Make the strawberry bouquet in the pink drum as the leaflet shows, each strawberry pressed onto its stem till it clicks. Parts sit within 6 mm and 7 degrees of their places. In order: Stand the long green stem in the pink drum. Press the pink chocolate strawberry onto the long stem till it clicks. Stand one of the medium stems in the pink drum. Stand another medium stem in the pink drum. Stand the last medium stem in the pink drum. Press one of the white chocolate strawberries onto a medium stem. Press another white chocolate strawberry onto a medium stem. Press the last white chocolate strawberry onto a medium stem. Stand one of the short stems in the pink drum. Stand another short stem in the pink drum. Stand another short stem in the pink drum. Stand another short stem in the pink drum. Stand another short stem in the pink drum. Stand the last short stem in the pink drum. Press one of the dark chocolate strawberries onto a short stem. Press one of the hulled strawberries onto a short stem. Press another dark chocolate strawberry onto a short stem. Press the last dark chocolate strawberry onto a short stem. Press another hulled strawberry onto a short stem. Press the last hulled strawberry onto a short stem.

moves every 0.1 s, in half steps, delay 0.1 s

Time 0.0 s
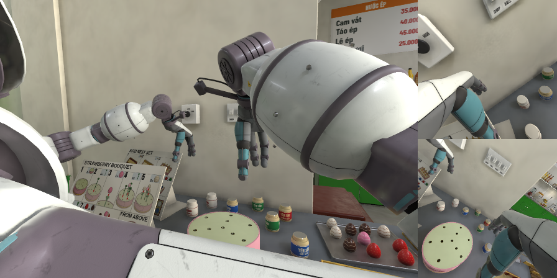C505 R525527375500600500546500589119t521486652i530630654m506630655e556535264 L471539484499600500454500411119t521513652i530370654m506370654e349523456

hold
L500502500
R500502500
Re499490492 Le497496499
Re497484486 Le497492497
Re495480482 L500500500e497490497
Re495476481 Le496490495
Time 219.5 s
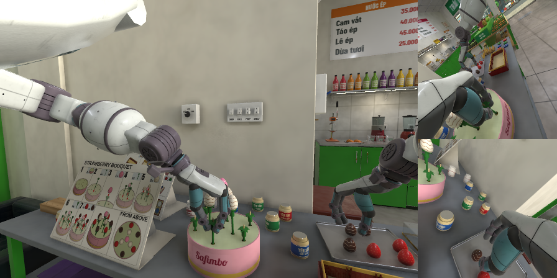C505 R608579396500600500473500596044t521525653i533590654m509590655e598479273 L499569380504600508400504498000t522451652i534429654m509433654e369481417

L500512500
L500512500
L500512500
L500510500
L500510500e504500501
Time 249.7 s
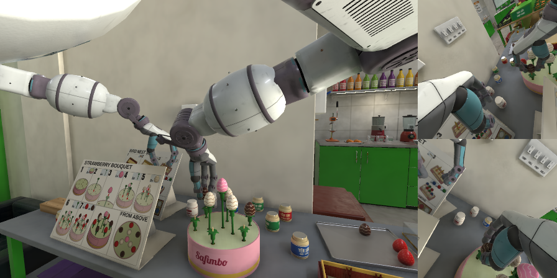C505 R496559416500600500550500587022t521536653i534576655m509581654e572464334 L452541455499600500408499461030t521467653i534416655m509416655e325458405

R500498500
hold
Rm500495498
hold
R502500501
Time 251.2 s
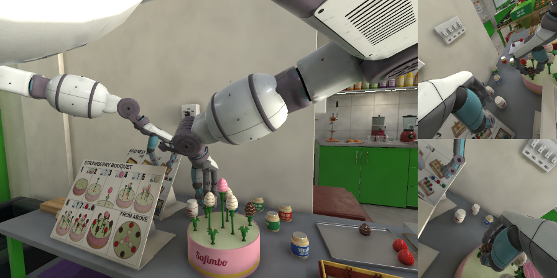C505 R498564416500600500549500587022t521535653i534576654m509580654e573467334 L452541455499600500408499461030t521467653i534416655m509416655e325458405

R500510500
R500510500
R500510500
R500510500
R500512500t501513497i499494498m500494498e499500502
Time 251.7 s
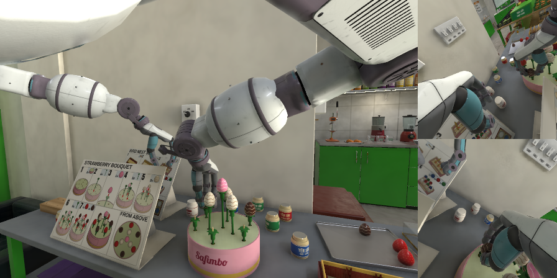C505 R498566417500600501549499587022t521535653i534576654m509580654e573468334 L452541455500600500408500461030t521467653i534416655m509416655e325458405

R499516498t501514497i499493498
R499518498t501516496i499492498m499493498
R499520498
R501498502
hold
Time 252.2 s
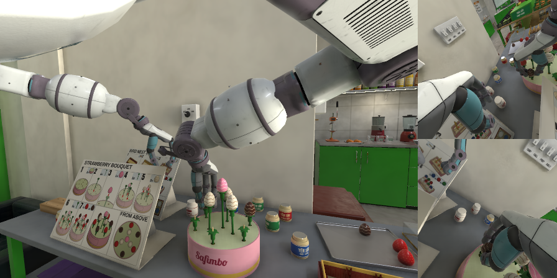C505 R498567416500600501549499587021t521536653i534575654m508580653e572468334 L452541455499600500408500461030t521467653i534416655m509416655e325458405

hold
hold
R499502498
hold
Rt501509498i499496499m500496499
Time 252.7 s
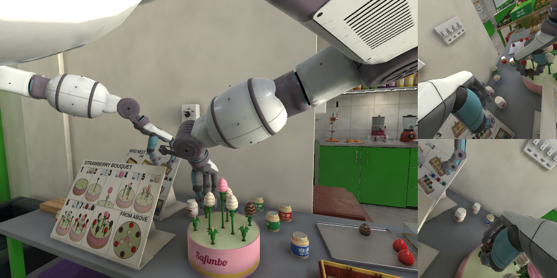C505 R498566417500600500549500587021t521536653i534576655m508580654e572468334 L452541455500600500408500461030t521467653i534416655m509416655e325458405

R500504500t500501500i500499500m500499500
Rt500499500i500501500m500501500
hold
Rt500499500i500501500m500501500
Ri500501500m500501500
R500498500t500496500i500505500m500505500
R500486500t501492500i500513500m500510500
R500474500t501490500i499515499m500512500
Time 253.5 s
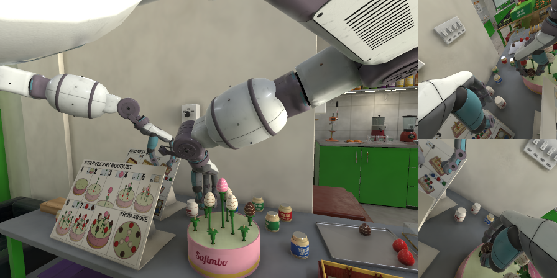C505 R498566416500600500549500587028t520532653i534579655m508583654e573468334 L452541455499600500408499461030t521467653i534416655m509416655e325458405

R500464500t501495500i499509500m501506500e503474495
R504452499t500499500i499502500m501500500e506466492
R511434501e510458485
R529428500498502501500t500501500e519458472
R556426500500504500500t500501500e530454454
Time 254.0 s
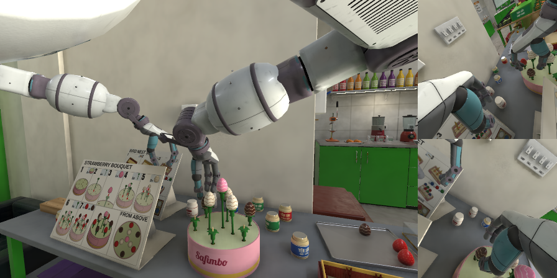C505 R499555416500600501549500587046t521525653i533591655m509591654e574462332 L452541455499600500408499461030t521467653i534416655m509416655e325458405

R583444499500506500500e539466439
R602470500498506501500e541482432
R613492503500506500500e539494433
R613512503500506500500e537506435
R611522501500506500500e533514441
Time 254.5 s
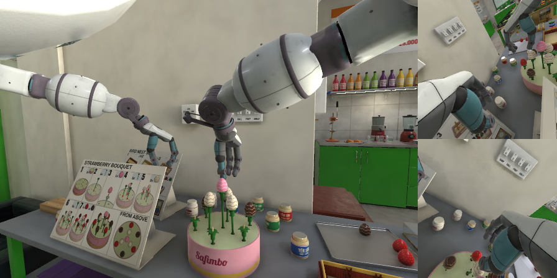C505 R520543416500600500553500585044t521526653i533590655m509590654e584454316 L452541455500600500408500461030t521467653i534416655m509416655e325457405

R611520501500506500500e527512442
R610524499499506498500e522512448
R608528500501506498500e520514453
R608530500502506499500e517514458
R611530501500506500500e516514460
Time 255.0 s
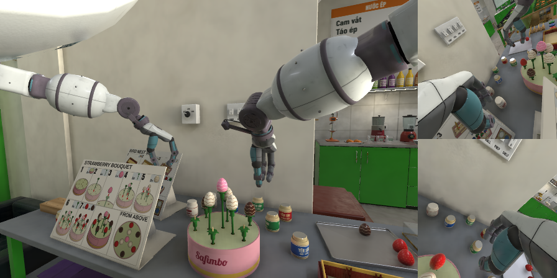C505 R549549416500600500558500582044t521526653i533590655m509590654e590457302 L452541455500600500408500461030t521467653i534416655m509416655e325457405

R611526501500506500500e513512465
R608528500500506500500e510514470
R608526500502506499500e509514474
R609524502502506499500e507512479
R608530500501506498500e506514484
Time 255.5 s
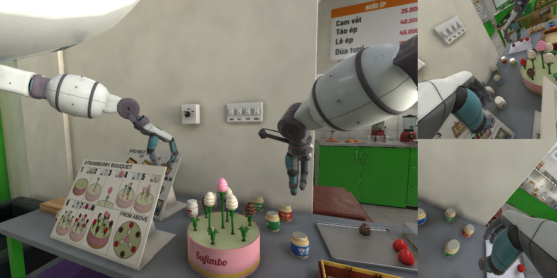C505 R578557416499600500562501578044t521526653i533590655m509590654e594461293 L452541455500600500408500461030t521467653i534416655m509416655e325457405

R609526502501506498500e503512489
R608530500500506500500e501514496
R609528502502506499500e500516500
R606532501501506498500e500518506
R604538499501506498500e498522513
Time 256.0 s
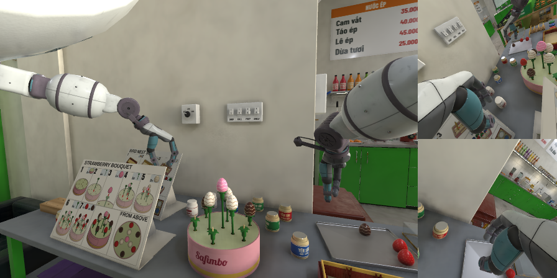C505 R607564417499600500566501575044t521526653i533590655m509590654e594464292 L452541455500600500408500461030t521467653i534416655m509416655e325457405

R601540502502506499500e495524518
R592542502502506499500
R573552500
R548550501501504498500
R525536501
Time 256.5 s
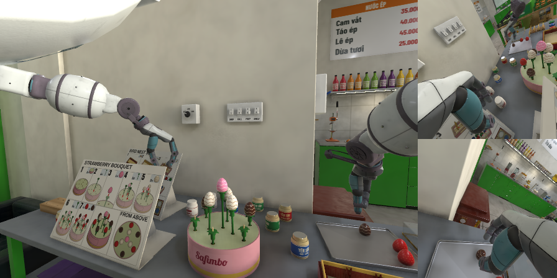C505 R632575416499600500569501572044t521526653i533590655m509590654e593471297 L452541455499600500408499461030t521467653i534416655m509416655e325458405

R506520500
hold
R498500499
hold
R500502500
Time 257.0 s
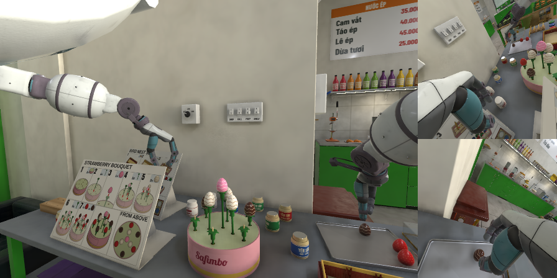C505 R635580417500600501570500571044t521526653i533590655m509590654e592474299 L452541455500600500408500461030t521467653i534416655m509416655e325458405

hold
R499502502
hold
hold
hold
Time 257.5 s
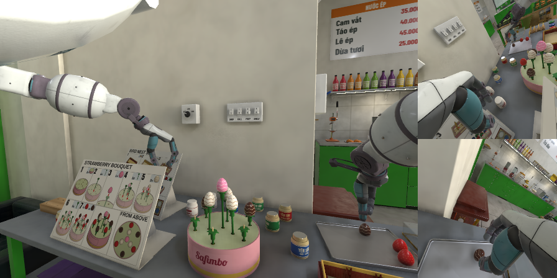C505 R635580417500600501570500571044t521526653i533590655m509590654e592475299 L452541455499600500408499461030t521467653i534416655m509416655e325458405

R504516499
R506534498e494512514
R504550499
R502550499500500500500
R499546498
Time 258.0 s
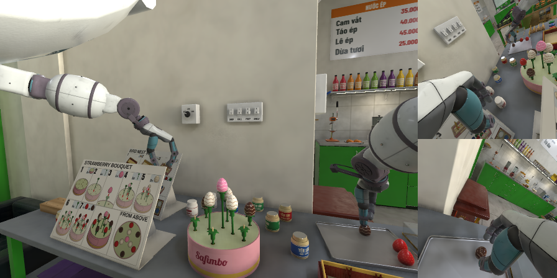C505 R636586417500600500570500571044t521526653i533590655m509590654e591477301 L452541455499600500408500461030t521467653i534416655m509416655e325458405

R500532500t500502500i500498500m500499500
R500520500t500505500i500495500m500495500
R500512500500500500500
Rt500504500i500495500m500495500
Rt500504500i500495500m500495500
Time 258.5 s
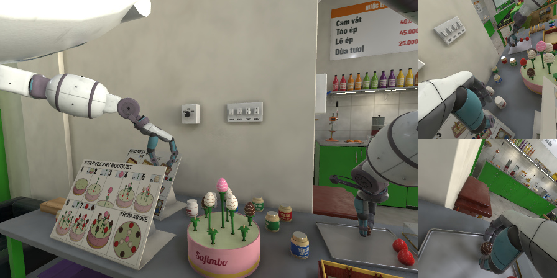C505 R636594416500600500570500571037t522529653i533586655m509587654e589482303 L452541455499600500408500461030t521467653i534416655m509416655e325458405

Rt500504500i500495500
Rt500504500i500495500m500495500
Rt500504500i500495500m500495500
Rt499500500i500499500m499500500
Rt500506498i500497499m500499499
